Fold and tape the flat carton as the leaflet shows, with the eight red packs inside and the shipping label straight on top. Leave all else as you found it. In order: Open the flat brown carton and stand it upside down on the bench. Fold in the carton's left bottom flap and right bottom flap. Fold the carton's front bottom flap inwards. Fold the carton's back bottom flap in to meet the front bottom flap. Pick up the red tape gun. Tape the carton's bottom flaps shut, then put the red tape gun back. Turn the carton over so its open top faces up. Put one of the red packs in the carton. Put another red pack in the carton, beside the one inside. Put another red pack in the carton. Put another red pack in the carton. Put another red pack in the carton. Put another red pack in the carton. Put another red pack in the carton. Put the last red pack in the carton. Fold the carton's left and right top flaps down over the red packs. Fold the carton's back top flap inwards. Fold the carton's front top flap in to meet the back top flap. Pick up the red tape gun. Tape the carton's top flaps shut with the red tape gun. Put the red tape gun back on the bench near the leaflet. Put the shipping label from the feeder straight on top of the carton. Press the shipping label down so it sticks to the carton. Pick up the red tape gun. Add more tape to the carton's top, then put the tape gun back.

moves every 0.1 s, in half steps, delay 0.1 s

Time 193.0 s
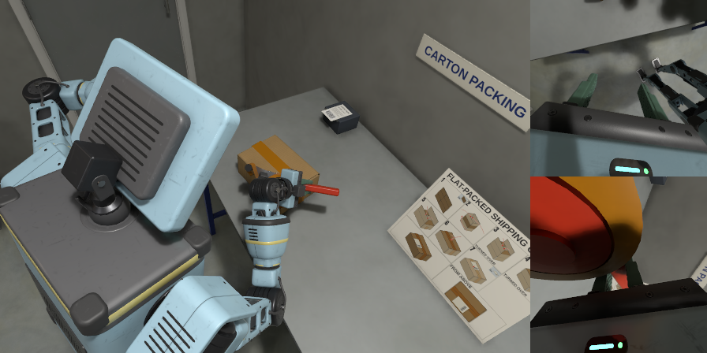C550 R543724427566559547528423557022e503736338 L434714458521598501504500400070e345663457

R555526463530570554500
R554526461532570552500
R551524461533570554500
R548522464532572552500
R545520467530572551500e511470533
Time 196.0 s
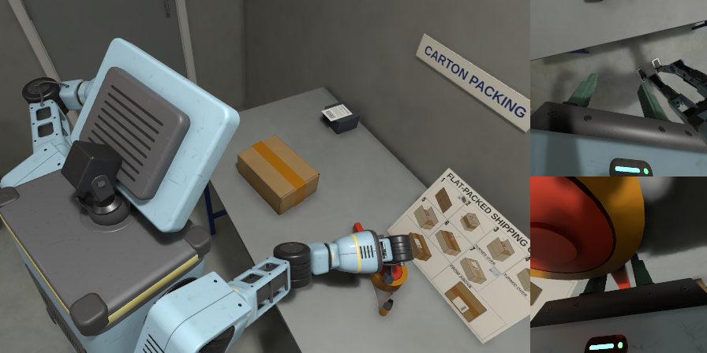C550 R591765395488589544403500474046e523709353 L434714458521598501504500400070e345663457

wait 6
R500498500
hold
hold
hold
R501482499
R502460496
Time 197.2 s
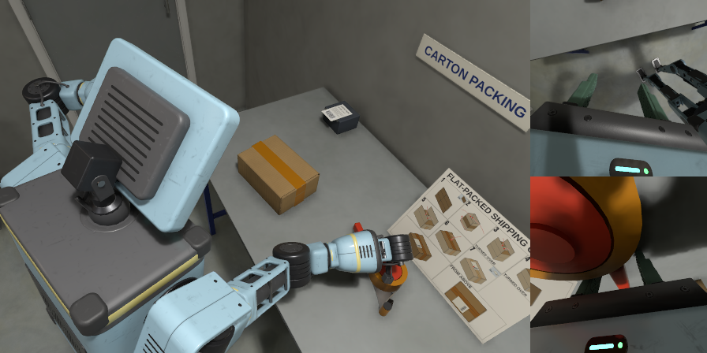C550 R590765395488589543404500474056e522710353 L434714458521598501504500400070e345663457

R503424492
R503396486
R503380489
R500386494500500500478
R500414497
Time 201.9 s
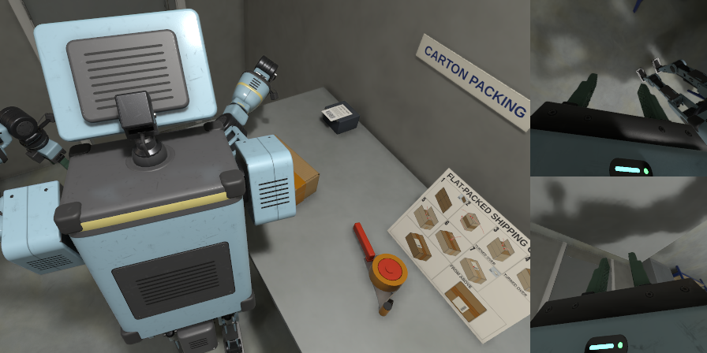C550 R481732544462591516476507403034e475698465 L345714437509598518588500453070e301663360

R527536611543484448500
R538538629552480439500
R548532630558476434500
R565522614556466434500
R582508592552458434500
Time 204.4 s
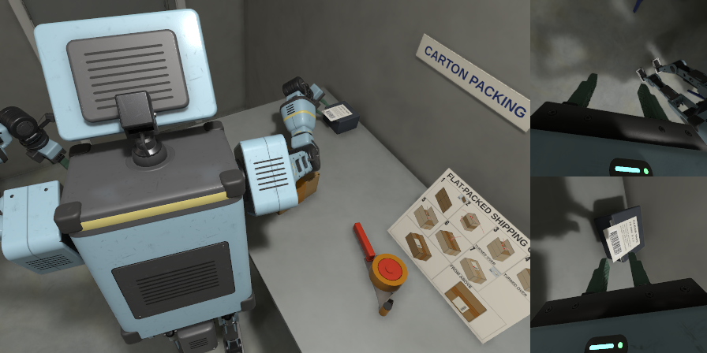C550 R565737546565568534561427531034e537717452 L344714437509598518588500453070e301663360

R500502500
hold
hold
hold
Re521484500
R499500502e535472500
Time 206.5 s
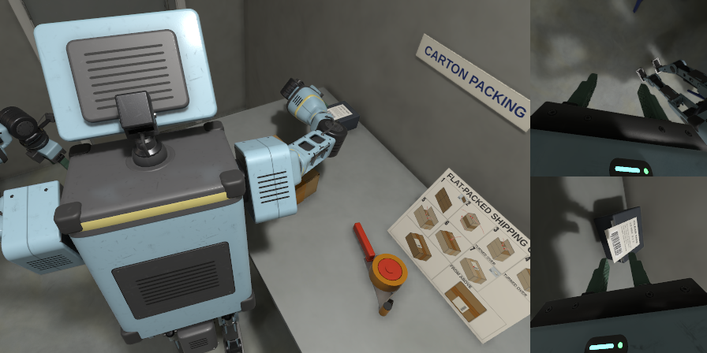C550 R565737546566567534559426531034e555692455 L345714437509598518588500453070e301663360

hold
hold
hold
R505512506
R512526510
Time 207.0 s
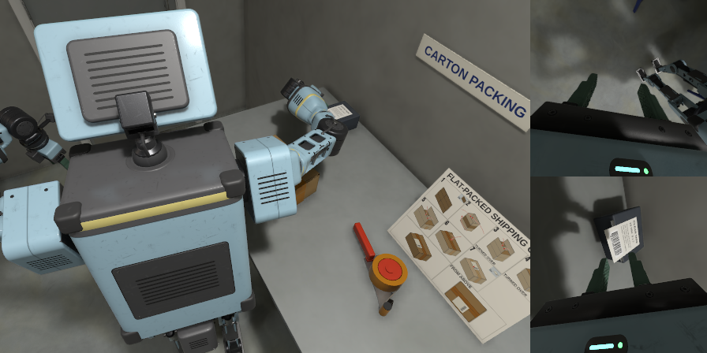C550 R565738547566567534559426531034e555692455 L345714437509598518588500453070e301663360

R517538514
R520542517
R521536515500498500500
R521526513
R518518510
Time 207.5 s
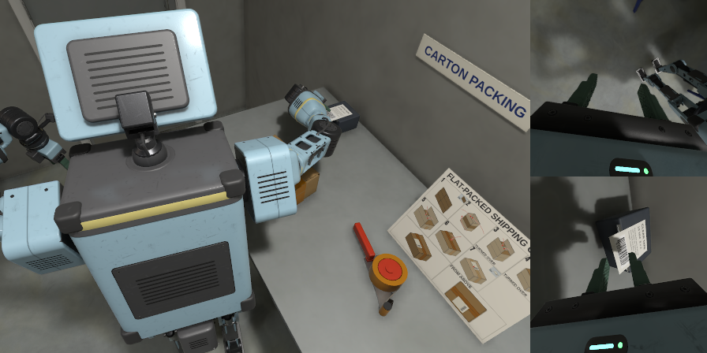C550 R570747550566567535559426531034e551695457 L345714437509598518588500453070e301663360

R514516509
R509508505
hold
hold
R500500500500500500466
hold
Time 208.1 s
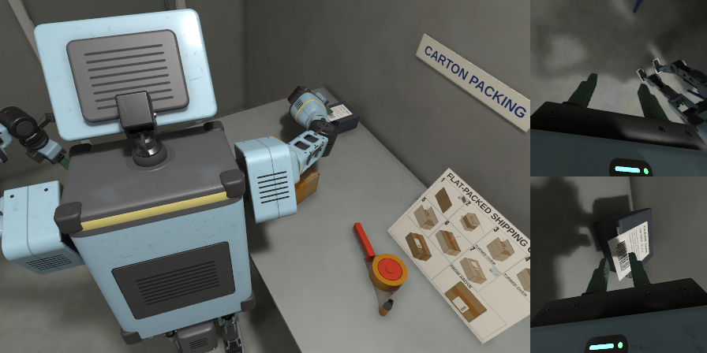C550 R573750552566567535559426531034e549696458 L345714437509598518588500453070e301663360

R500500500
hold
hold
hold
R500512500498500499500
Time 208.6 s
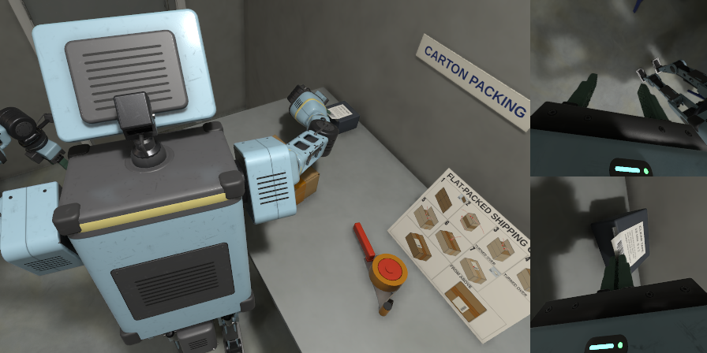C550 R573748552566566536558425530003e549696458 L344714437510598519588500453070e301663360

R498500499502500494500
R494486498505500489500
R489474495507500485500
R484456491508500481500
R488430492512500474500e514482494
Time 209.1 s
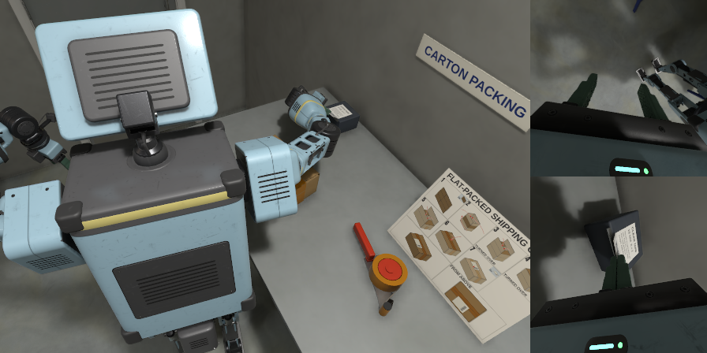C550 R572744551573556539549417526000e551696456 L345714438509598518588500453070e301663360

R491432495514500475500e511482497
R495448496510500480500e507488498
R497470497506500487500e504494499
R498482499
hold
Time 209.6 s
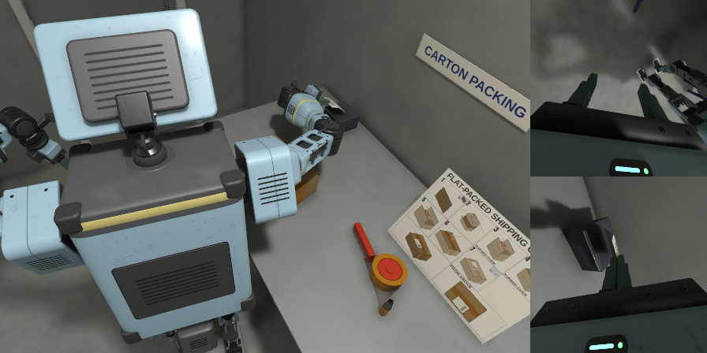C550 R570730550581539543534408518000e553693456 L345714437509598518588500453070e301663360

R500500500
hold
R500502500501500498500
R498500499 L502500501500498500460
R484498497493492502500 L513502504498494499460
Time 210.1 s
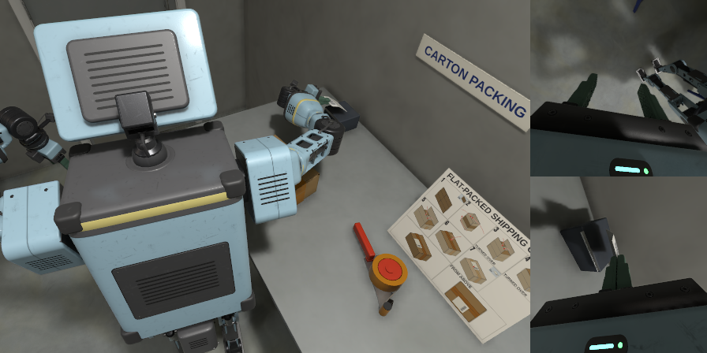C550 R570730550582537544533407517000e553693456 L345714437509598518589500453070e301663360

R464494493484480505500 L532504510496488501460
R435490488470464510500 L563508519493476502460
R407488484457448512500 L592512528491464501500
R386482477450436514500 L611512534489456501500e536476628
R373482471447428517500 L620514537487452500500e555474640
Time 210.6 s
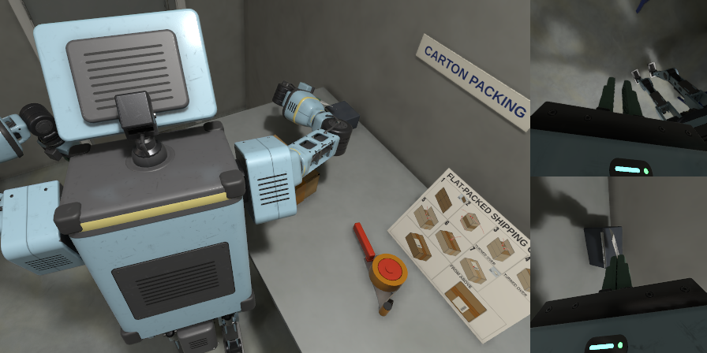C550 R556727547567552553530416544000e559689452 L357715441506599515595499470010e303661375

R367480463449424518500 L622514538487450500500e570480639
R363478456450422518500 L623514536487450500500e583486632
R362482447456420520500 L615514533487454500500e586494614
R359478440462418522500 L604512530489458501500e584498593
R364476433468420522500 L575506521492470500500e563498561
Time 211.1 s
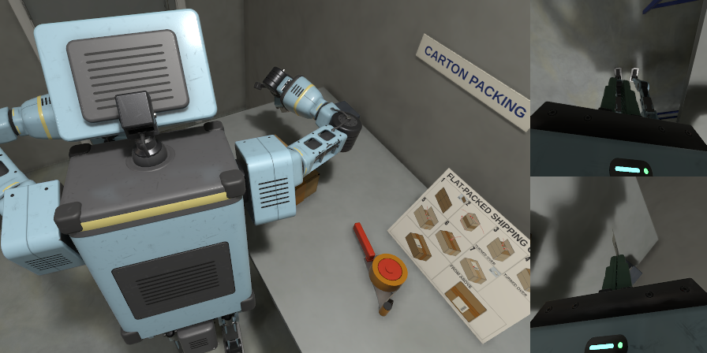C550 R521722536517584551492449586000e563682450 L389719451500600504599499514010e322656411

R362480426473418525500 L548506513496480499500
R368482419483420528500 L521504506
R372476414490422532500 L506498502501498498500
R376482407495424536500e501508496
R379488404500426540500e499514496
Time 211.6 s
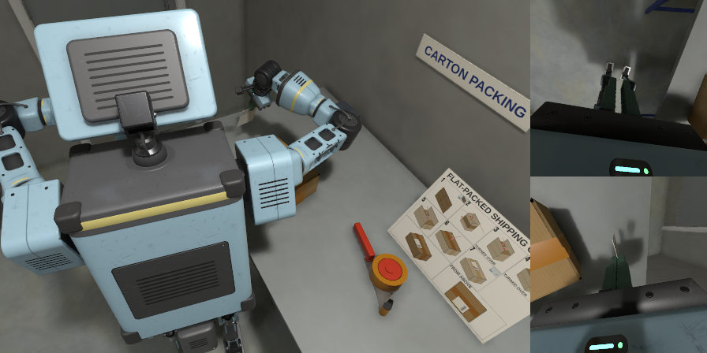C550 R486716516467590528442457570000e562682451 L401720454500600500596500530010e332656420

R383492399505428544500e500524494
R388496394511432547500
R393502392515436553500
R400504390518438556500
R410508393520444556500
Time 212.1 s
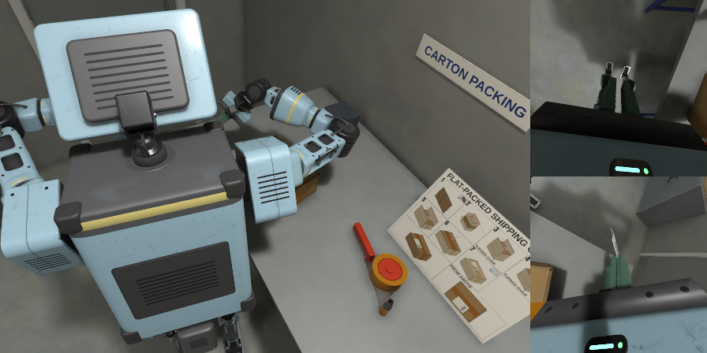C550 R456715488426567497435428523000e562689449 L401720454500600500596500530010e332656420

R421508402518452556500
R445508427514466542500
R468506455508480528500
R484502478504490514500
hold
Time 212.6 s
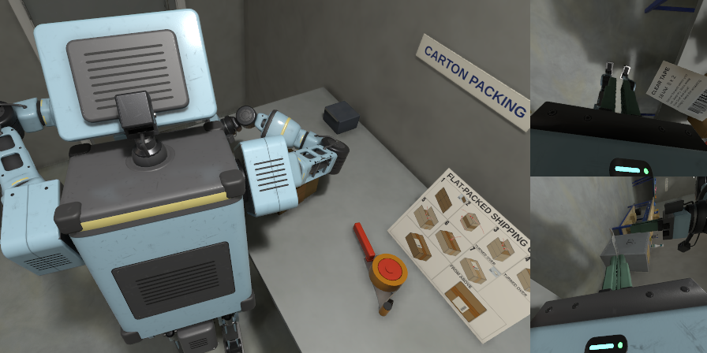C550 R438716466410534473467406491000e557705446 L401720454500600500596500529010e332656420

R500500500
hold
hold
hold
B500501498
B502502492
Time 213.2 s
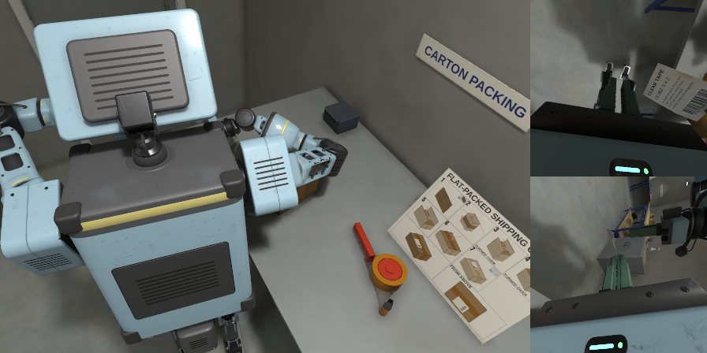C550 R438716465410532472469405490000e556707446 L401720454500600500596500529010e332656420

B504503484
B506505475
B508507467
B511509459
B513511452
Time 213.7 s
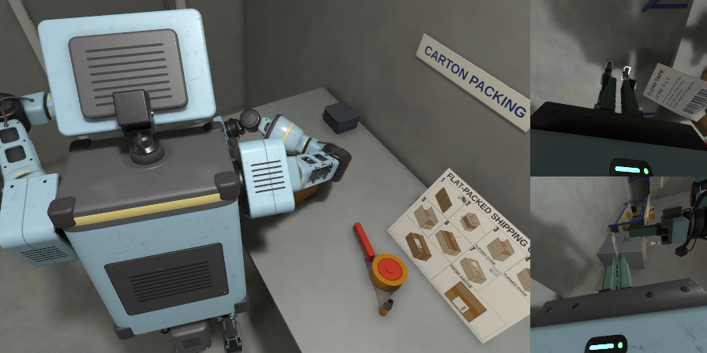C550 R443716468407532480468405493000e559707437 L405720459500600500598500521010e334656434

B514512445
L500502502 B516513439
B518514433
B519515429
B520516424
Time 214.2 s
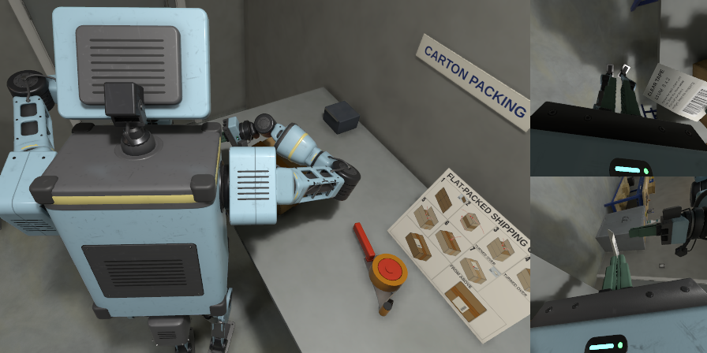C550 R454716472405532499468405499000e562706420 L416720471500600500600500502010e340656458

B521517421
B521517418
B522517417
B522518416
B522518418
